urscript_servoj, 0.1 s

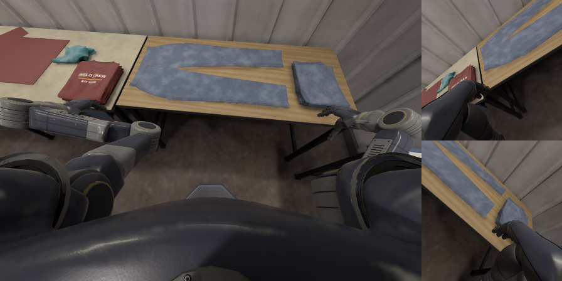R joints 95 38 -56 94 52 -81 -28, 398 -499 1005, 0 0 -100, 100 0 0, 96, tips 15 -12 123, 21 106 124, 4 106 125, -13 107 122, -28 104 102. L joints 8 47 65 95 -7 -104 -73, 417 481 1024, 0 0 -100, -100 0 0, 96, tips 15 12 123, 21 -106 124, 4 -106 125, -13 -107 122, -28 -104 102. Torso joints 698. Base. Head 0 66. Camera 90 -1 1536, 41 0 -91, 0 -100 0
servoj([1.6573, 0.6674, -0.9702, 1.6393, 0.9082, -1.4190, -0.4957]) # right
rq_move(0) # right
set_thumb([0.015, -0.012, 0.123]) # right
set_index([0.021, 0.106, 0.124]) # right
set_middle([0.004, 0.106, 0.125]) # right
set_ring([-0.013, 0.107, 0.122]) # right
set_little([-0.028, 0.104, 0.102]) # right
servoj([0.1458, 0.8151, 1.1364, 1.6660, -0.1246, -1.8172, -1.2674]) # left
rq_move(0) # left
set_thumb([0.015, 0.012, 0.123]) # left
set_index([0.021, -0.106, 0.124]) # left
set_middle([0.004, -0.106, 0.125]) # left
set_ring([-0.013, -0.107, 0.122]) # left
set_little([-0.028, -0.104, 0.102]) # left
set_torso([0.698])
set_base([0.000, 0.000, 0.0000])
set_head([0.0015, 1.1500])

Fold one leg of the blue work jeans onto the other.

servoj([1.6501, 0.6705, -0.9707, 1.6325, 0.9064, -1.4153, -0.4928]) # right
servoj([0.1436, 0.8161, 1.1344, 1.6599, -0.1275, -1.8111, -1.2638]) # left
set_base([0.013, 0.001, -0.0036])
